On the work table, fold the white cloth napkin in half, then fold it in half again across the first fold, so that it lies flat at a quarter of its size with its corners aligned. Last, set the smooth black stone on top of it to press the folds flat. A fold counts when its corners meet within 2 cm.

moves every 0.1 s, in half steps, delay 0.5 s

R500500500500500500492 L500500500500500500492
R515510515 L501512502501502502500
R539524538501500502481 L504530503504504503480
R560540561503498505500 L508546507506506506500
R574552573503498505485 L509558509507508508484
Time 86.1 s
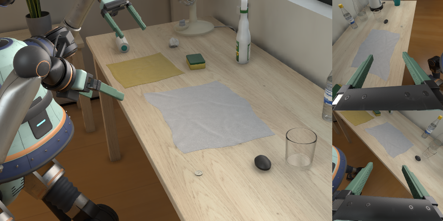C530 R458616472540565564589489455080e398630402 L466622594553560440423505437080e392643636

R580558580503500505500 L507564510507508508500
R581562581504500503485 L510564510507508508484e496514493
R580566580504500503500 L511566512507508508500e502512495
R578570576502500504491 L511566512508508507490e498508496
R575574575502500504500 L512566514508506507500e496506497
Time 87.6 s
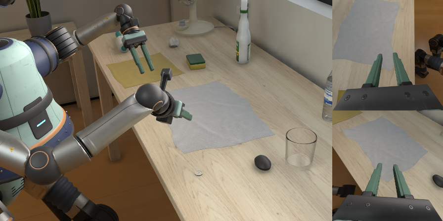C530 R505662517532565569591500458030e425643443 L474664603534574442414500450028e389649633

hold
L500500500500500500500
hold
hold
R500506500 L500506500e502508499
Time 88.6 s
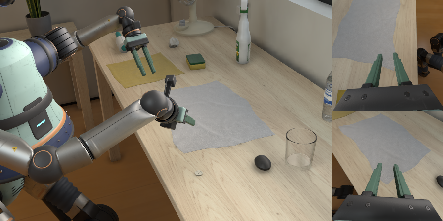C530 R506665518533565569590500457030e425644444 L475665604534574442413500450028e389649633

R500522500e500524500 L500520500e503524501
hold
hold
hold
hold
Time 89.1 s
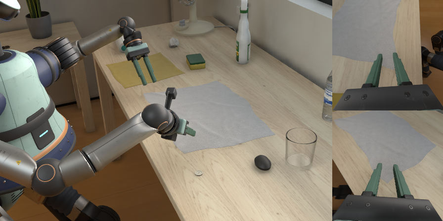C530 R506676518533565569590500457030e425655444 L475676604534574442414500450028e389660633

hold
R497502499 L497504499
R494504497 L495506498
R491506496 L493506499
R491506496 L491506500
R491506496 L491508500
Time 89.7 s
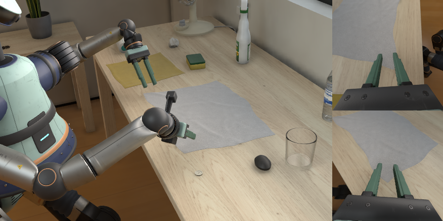C530 R506677518533565569590500457030e425656444 L475677603534574442413500450028e390661633

R491506496 L493508499
R492508498 L493506499
R492508498 L491506500
R493506495 L491506500
R493506495 L494508501
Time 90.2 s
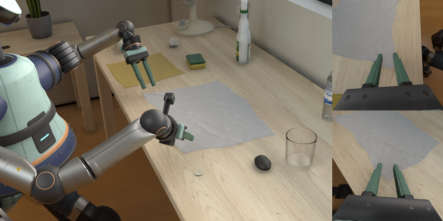C530 R504678517533565569590500457030e424657442 L473678603534574442413500450028e387661632

R496508497 L498510501
R500512500 L500510500
R501512502 L500510500
R498512501 L500512500
R500512500 L500512500
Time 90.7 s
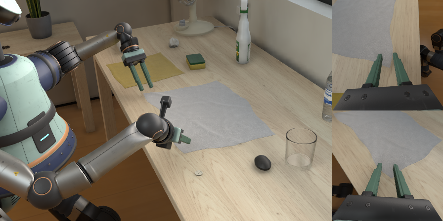C530 R502680516533565569590500457030e422659440 L471680603534574442413500450028e385662631

R500512500 L500510500
R500512500 L500512500
R500512500 L500512500e492488502
R500512500 L500512500e489480506
R500510500 L500512500e491482505
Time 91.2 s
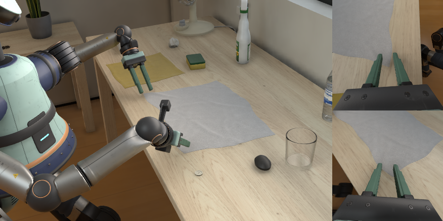C530 R501683516533565569590500457030e422661440 L471683603533574442413500450028e384663630

R500500500 L500496500e504506498
L500494500
hold
hold
R500500500
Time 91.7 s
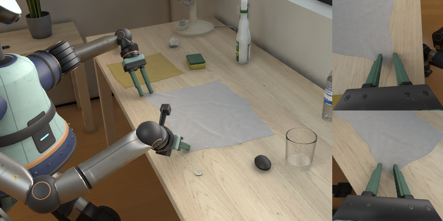C530 R501685516533564569590500457030e421662440 L471686603534574442413500450028e382660630

hold
hold
R500502500 L500502500
R500504500 L500506500
R500506500 L500506500
L500506500
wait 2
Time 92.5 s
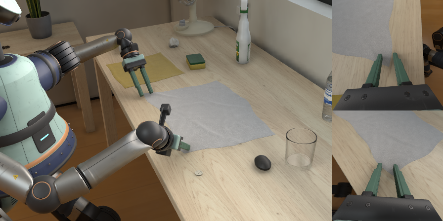C530 R501685516533565569590500457030e422662440 L471685603534574442413500450028e383662630

hold
R500508500
R500508500500500500490 L500504500501500502472
R500508500500500500490
R498508501499500503490
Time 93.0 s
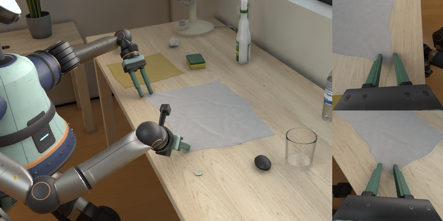C530 R501685516533564569590500457030e421662440 L471686603534574442413500450028e383662630

R497508499499500503490
R497508499499500503492 L500506500
R498510501499500503495
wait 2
R499510498
hold
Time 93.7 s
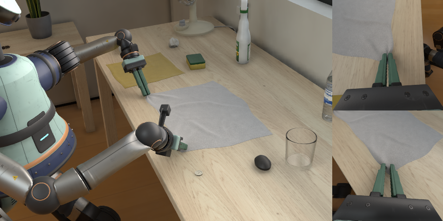C530 R501685516533564570590499457007e421662440 L471686603534574442413500450001e383662630

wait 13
L500508500
hold
L500506500
hold
hold
hold
hold
hold
hold
hold
hold
L500508500
hold
L500506500
hold
hold
hold
hold
hold
hold
hold
L500508500
hold
L500506500
hold
hold
hold
hold
hold
R500482500 L506478503e503474514
R499450503 L513448507e517464523
R500418504 L521420509500500500500e532468526
R500406504 L525406512497498499500e541470525
R501400506502502499500 L526402511496498497500e547468524
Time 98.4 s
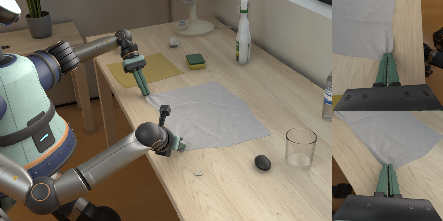C530 R501685516533563570590500457002e421662440 L471686603534574442413500450001e383662630

R499402507504504498500 L527402512496498497500e548468522
R501402506505504497500 L528402514494498497500e553470519
R501402506507506496500 L531404515491498496500
R498400505511508494500 L534402516490496494500
R492408507514510492500 L528408514487494493500
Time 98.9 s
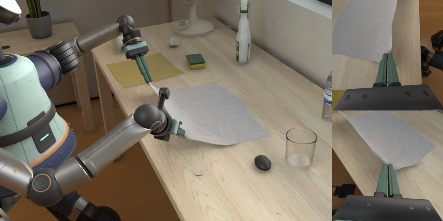C530 R501667517533564569590500457002e425652440 L475668606534574442414500449001e392652636

R469438501514510492500 L501440511486492492500
R443480497511510494500 L469482506489494492500e474524494
R434528492505508497500 L449528498495498496500e447542486
R441568491502506499500 L447568495503504501500e439544481
R462592493499508503500 L463590495507506505500e448536480
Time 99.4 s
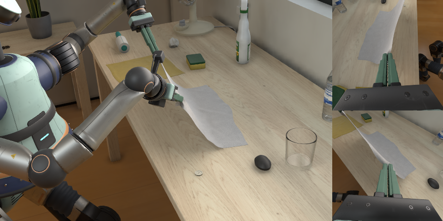C530 R501641519539558571588500452002e427641439 L484641610539568438415500447001e406644641

R486596499497510504500 L483596498511508508500e467522486
R518580504496508502500 L518580504511508508500e499506498
R545558507496504502500 L545558507507506505500e529498507
R554534507 L554532507
R547516506 L547516506
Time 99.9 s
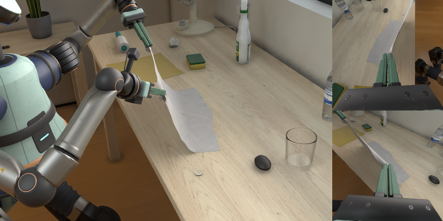C530 R487645518548552571583500444002e419653428 L474645610542564435416500446001e394653637

R526506502500502500500 L527506504
R510502501
hold
hold
hold
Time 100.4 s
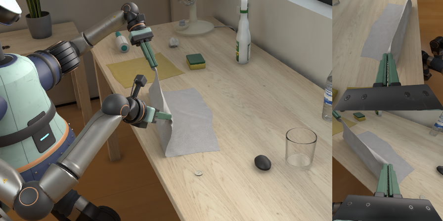C530 R495661519550554568580500441002e420657432 L482661611536569437413499450001e399652638

hold
hold
hold
hold
L501500502
